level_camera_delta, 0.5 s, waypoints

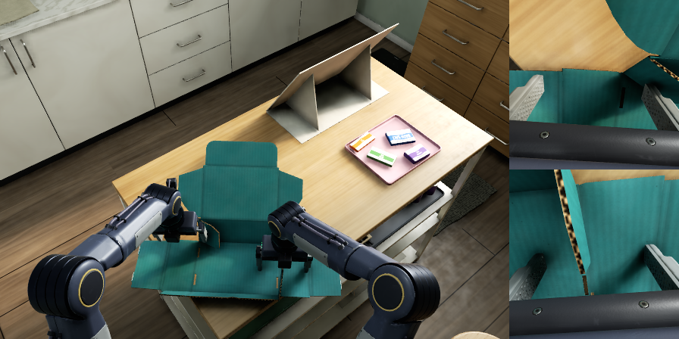R 70 1053 532, 0 100 0, 100 0 -4, 109. L -198 1023 605, 6 98 17, 100 -5 -6, 110. Base. Camera 1928, 0 77 63, 100 0 0

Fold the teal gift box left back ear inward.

R501506500500500497501 L532503475492499505501 B500500500
